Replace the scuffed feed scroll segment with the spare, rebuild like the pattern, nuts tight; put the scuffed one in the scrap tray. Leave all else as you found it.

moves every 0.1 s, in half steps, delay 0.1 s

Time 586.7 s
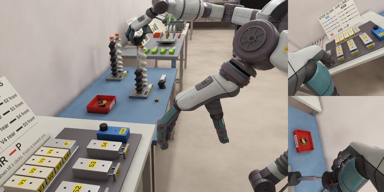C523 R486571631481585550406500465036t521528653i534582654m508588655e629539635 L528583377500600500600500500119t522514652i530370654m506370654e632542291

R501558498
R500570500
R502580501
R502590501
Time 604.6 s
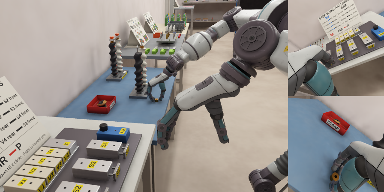C523 R513658607500600500401500512023t522535653i534579655m509578655e634547635 L528583377500600500600500500119t522514652i530370654m506370654e632542291

Rt500505500i500494500m500494500
Rt500505500i500494500m500494500
Rt499500500i500494500m500499499
Rt500504499i499498499m500497498
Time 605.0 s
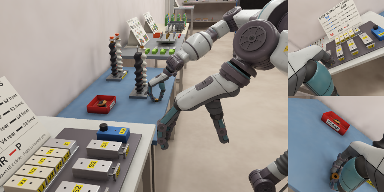C523 R513658607500600500401500512014t522537654i534572655m509573656e634547635 L528583377500600500600500500119t522514652i530370654m506370654e632542291

Rt500509497i499497498m500495497
Rt501512497m500494498
hold
Ri499496499
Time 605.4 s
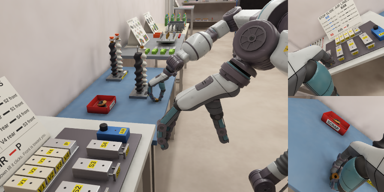C523 R513658607500600500401500512013t522538653i534572654m509572655e634547635 L528583377500600500600500500119t522514652i530370654m506370654e632542291

R500498500
R500496500
R500494500
R500490500
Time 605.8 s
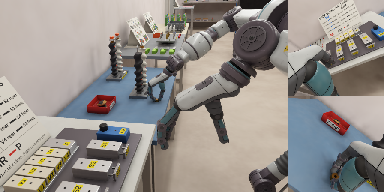C523 R513658607500600500401500512013t522538653i534572655m509572655e635547635 L528583377500600500600500500119t522514652i530370654m506370654e632542291

R500470500
R498446499
R496418502
R495400504
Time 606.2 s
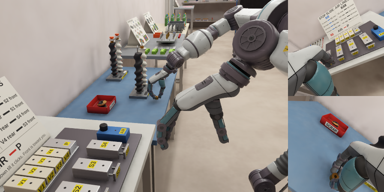C523 R513652607500600500401500512013t522538653i534572655m509572655e636544635 L528583377500600500600500500119t522514652i530370654m506370654e632542291

R492390507
R491390508
R489388512t501511497i499495498m499494497
R487390511t501512497m499493497
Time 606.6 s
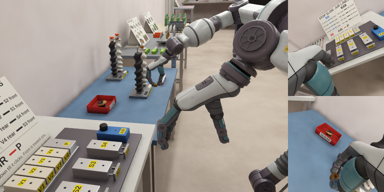C523 R512627608500600500401500512013t522539653i534572655m509572655e643535636 L528583377500600500600500500119t522514652i530370654m506370654e632542291

R487390511t501511497
R487390511t501512496
R484390516t501514496i499494498e504500500
R477392519t500511497i499495498
